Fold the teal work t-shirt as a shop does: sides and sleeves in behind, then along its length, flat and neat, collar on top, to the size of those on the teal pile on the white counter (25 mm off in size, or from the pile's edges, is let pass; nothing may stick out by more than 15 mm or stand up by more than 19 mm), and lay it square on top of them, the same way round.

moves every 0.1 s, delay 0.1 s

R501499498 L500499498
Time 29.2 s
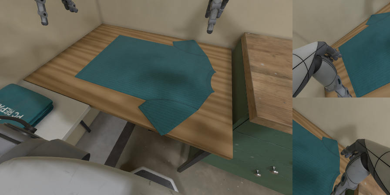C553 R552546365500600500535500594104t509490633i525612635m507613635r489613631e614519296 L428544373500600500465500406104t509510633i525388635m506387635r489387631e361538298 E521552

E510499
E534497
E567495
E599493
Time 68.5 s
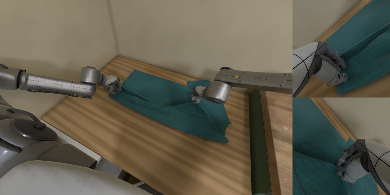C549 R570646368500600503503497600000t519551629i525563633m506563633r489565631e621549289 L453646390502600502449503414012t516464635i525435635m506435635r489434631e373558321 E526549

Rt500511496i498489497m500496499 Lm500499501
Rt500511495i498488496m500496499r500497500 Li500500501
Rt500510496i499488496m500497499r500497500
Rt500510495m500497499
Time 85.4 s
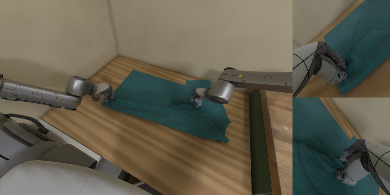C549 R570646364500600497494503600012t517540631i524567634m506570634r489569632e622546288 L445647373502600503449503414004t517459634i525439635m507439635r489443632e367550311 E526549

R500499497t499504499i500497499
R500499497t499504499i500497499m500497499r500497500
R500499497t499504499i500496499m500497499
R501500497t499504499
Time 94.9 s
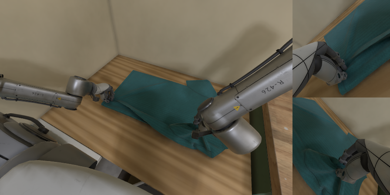C549 R557627319501600503509497600004t518543632i524563635m506564635r489560631e594501292 L445647373502600503449503414004t517459634i525439635m507439635r489443631e367550311 E526549

R509509517498495501500t500508497e524513495
R508510514499495501500t500508497e523516496
R507511513500496500500t500508497e522519498
R506512511500497500500t500508497e522522498
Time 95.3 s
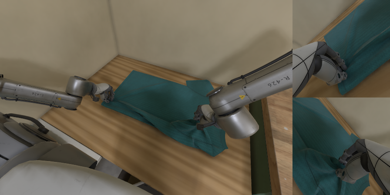C549 R561631325500600500503500600004t518543632i524563635m506564635r489560631e602505291 L445647373502600503449503414004t517459634i525439635m507439635r489443631e367550311 E526549

R506513510501497500500t500508497e520523498
R505514509501497501500t500508497e517524499
R504514508500497501500t500508497e518524498
R504513506500497500500t500508497e513521499
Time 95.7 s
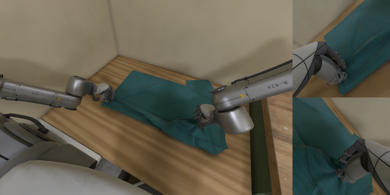C549 R563637330500600500498500600004t518543632i524563635m506564635r489560631e610514290 L445647373502600503449503414004t517459634i525439635m507439635r489443631e367550311 E526549

R504512504t500508497e507516501
R502508502501499500500t500508497e502509502
Rt500508497
Rt500508497
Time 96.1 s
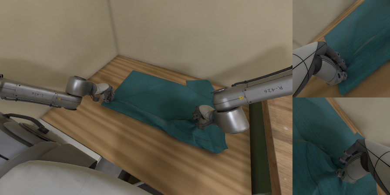C549 R564642333500600500495500600004t518543632i524563635m506564635r489560631e614521290 L445647373502600503449503414004t517459634i525439635m507439635r489443631e367550311 E526549

Rt500508497
Rt500508497
Rt500508497
R501500500t500508497
R502500501t500508497
R504500503500501500500t500508497
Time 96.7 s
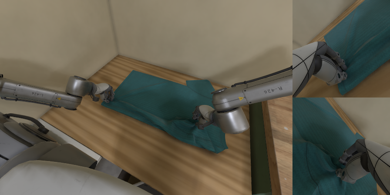C549 R564642333500600500495500600004t518543632i524563635m506564635r489560631e614521290 L445646373502600503449503414004t517459634i525439635m507439635r489443631e367550311 E526549

R506500504t500508497
R506501504500501500500t500508497
R507501505500502500500t500508497e504504499
R507501505t500508497e507506497
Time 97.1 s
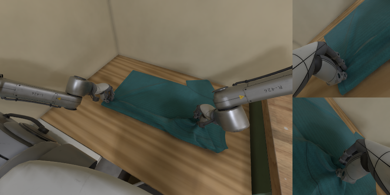C549 R567643335500600500496500600004t518543632i524563635m506564635r489560631e615522290 L445647373502600503449503414004t517459634i525439635m507439635r489443631e367550311 E526549

R507501504500501500500t500508497e508507496
R506501504500501500500t500508497
R505500503500502500500t500508497
R504500502t500508497
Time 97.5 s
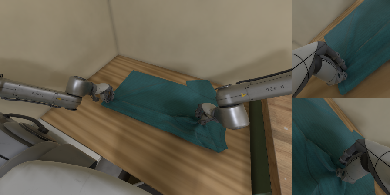C549 R569643337500600500498500600004t518543632i524563635m506564635r489560631e617523288 L445647373502600503449503414004t517459634i525439635m507439635r489443631e367550311 E526549

Rt500508497
Rt500508497
Rt500508497
Rt500508497
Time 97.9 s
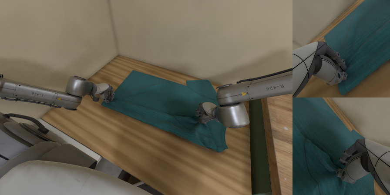C549 R570643338500600500499500600004t518543632i524563635m506564635r489560631e617523288 L445647373502600503449503414004t517459634i525439635m507439635r489443631e367550311 E526549

Rt500508497
Rt500508497
Rt500508497
Rt500508497
Rt500508497
Rt500508497
Rt500508497
Rt500508497
Rt500508497
Rt500508497
Rt500508497
Rt500508497
Rt500508497
Rt500508497
Rt500508497
Rt500508497
R500501499t500508497
R500504499t500508497
R500505500t500506498
R501503501t499501500i500498499m500499499r500503500
R500501502t498492502i501504501m500503500r500508500
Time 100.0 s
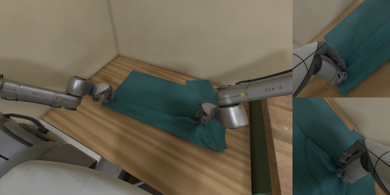C549 R570645338500600500499500600004t517543632i524563635m506564635r489560631e617525289 L445647373502600503449503414004t517459634i525439635m507439635r489443631e367550311 E526549

R500500503t498490502i501506501m500505500r500509500
R500499503t498491502
R500499503t499492500i500506500m500506500r500506500
R500499503t500497500i500502500m500502500r500502500
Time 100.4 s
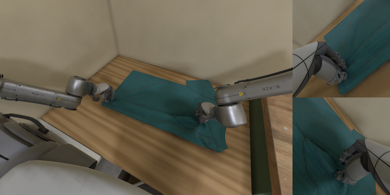C549 R570645340500600500499500600018t516534634i525568635m506568635r489568631e616525290 L445647373502600503449503414004t517459634i525439635m507439635r489443631e367550311 E526549

R501499503t499496500i500504500m500504500r500504500
R501500503t500499500i500501500m500501500r500501500
R500500503t499496500i500504500m500505500r500505500
R500497502t499494500i500506500m500506500r500506500
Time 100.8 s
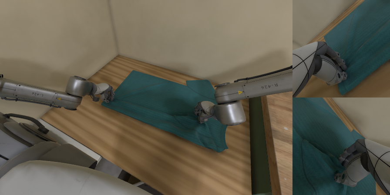C549 R570645342500600500499500600027t515529634i525572635m506572635r489573631e615525290 L445647373502600503449503414004t517459634i525439635m507439635r489443631e367550311 E526549

R501492501t499494500
R501488500
R500486500
R500484501
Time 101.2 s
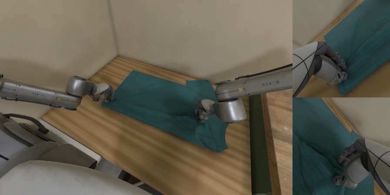C549 R570642343500600500499500600038t514523634i525578635m506578635r489578631e614521289 L445647373502600503449503414004t517459634i525439635m507439635r489443631e367550311 E526549

R500484501
R500485500
R500487500
R500491500
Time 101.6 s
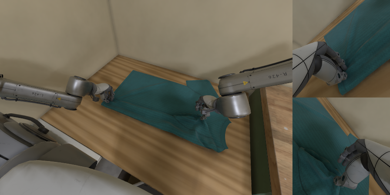C549 R570635343500600500499500600039t514523634i525578635m506578635r489578631e613515288 L445647373502600503449503414004t517459634i525439635m507439635r489443631e367550311 E526549

R500496499
hold
hold
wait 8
R498500497501502500500
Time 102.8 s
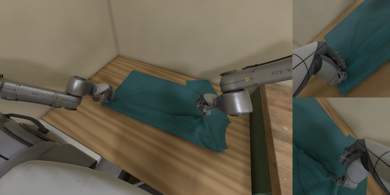C549 R570634344500600500499500600039t514523634i525578635m506578635r489578631e613514288 L445647373502600503449503414004t517459634i525439635m507439635r489443631e367550311 E526549

R496500495502505500500
R494501494502507500500
R494502493502508500500
R493503493502508500500
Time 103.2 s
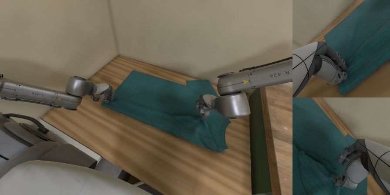C549 R568634342500600502506498600039t514523634i525578635m506578635r489578631e614517288 L445647373502600503449503414004t517459634i525439635m507439635r489443631e367550311 E526549

R494505494502509500500
R495507494502510500500
R497508494503509499500
R497512495502505500500
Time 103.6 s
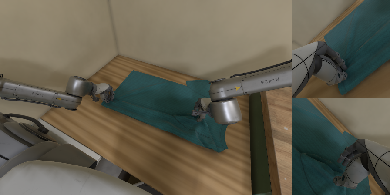C549 R565637340501600505521495598039t514523634i525578635m506578635r489578631e613524291 L445647373502600503449503414004t517459634i525439635m507439635r489443631e367550311 E526549

R498517495e495516508
R499520496e495517508
R500519497e498518506
R500512498e498513504
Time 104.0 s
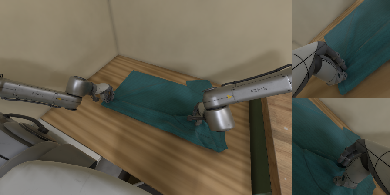C549 R565645338501600506524494597039t514523634i525578635m506578635r489578631e612531294 L445647373502600503449503414004t517459634i525439635m507439635r489443631e367550311 E526549

Re498505502
hold
hold
R501501501t500499500i500501500m500501500r500502500
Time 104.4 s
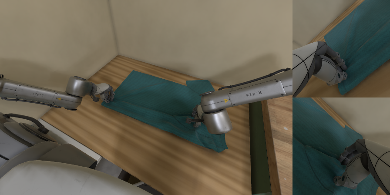C549 R565646338501600506524494597039t514523634i525578635m506578635r489579631e612531294 L445647373502600503449503414004t517459634i525439635m507439635r489443631e367550311 E526549

R501500502t500498500i500502500m500502500
R501500502t499495500i500505500m500505500r500505500
R501501502500500500500t500498500i500502500m500501500r500501500
R501501502t499496500i500504500m500503500r500503500
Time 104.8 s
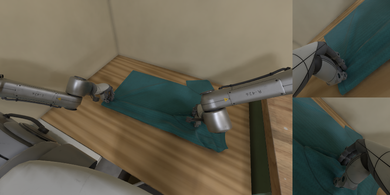C549 R565646340501600505524495597047t513519634i525582635m507582635r489582631e612531295 L445647373502600503449503414004t517459634i525439635m507439635r489443631e367550311 E526549

R502500502i500501500m500501500
R502500502500501500500t499495500i500505500m500505500r500505500
R502500502t500497500i500501500m500502500r500502500
R501500502500500500500t499495499i500504500m500504500r500504500
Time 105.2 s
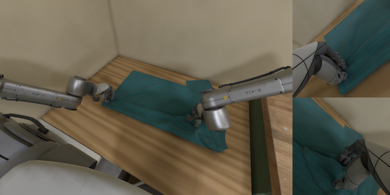C549 R565646341501600505525495597054t513515634i525585635m507585635r489586631e611531295 L445647373502600503449503414004t517459634i525439635m507439635r489443631e367550311 E526549

R501500502t500497499i500502500m500502500r500502500
R502500502t499495500i500505500m500505500r500505500
R502500502500500500500t500497500i500502500m500502500r500502500
R502500502t499495500i500504500m500505500r500504500
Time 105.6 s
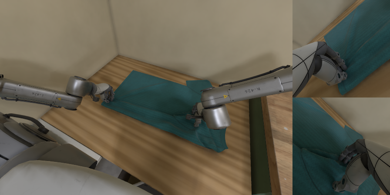C549 R565647342501600504524496597062t512510633i525589635m507589635r489589631e611531295 L445647373502600503449503414004t517459634i525439635m507439635r489443631e367550311 E526549

R501500502t499492500i500507500m500507500r500506500
R501500501500499500500t499492500r500507500
Rm500504500
R500500499500500500500m500502500
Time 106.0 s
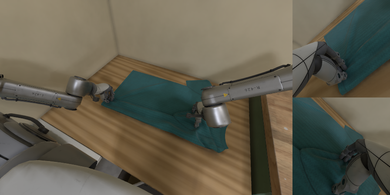C549 R566647343501600504524496597076t511503634i525595635m507595635r489596631e611530295 L445647373502600503449503414004t517459634i525439635m507439635r489443631e367550311 E526549

Rm500502500
Rt500499500
Rt500501500
Rt500500501
Rt500502500i500499500m500499500r500499500
R501500500i499500500m499500500r500500501
R501500502t500499500i500503500m500503500r500503500
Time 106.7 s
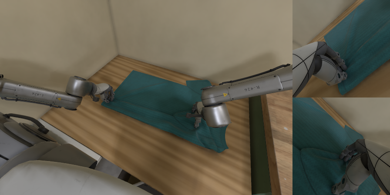C549 R566647343501600503524496597076t511503634i525595635m506597635r489596631e611530295 L445647373502600503449503414004t517459634i525439635m507439635r489443631e367550311 E526549

R501500503500500500500t500497500i500506500m500505500r500505500
R502500503t500500501i500503500m500502500r500502500
R502500502t500498500i500505500m500504500r500504500
R501500502500500500500i500504500
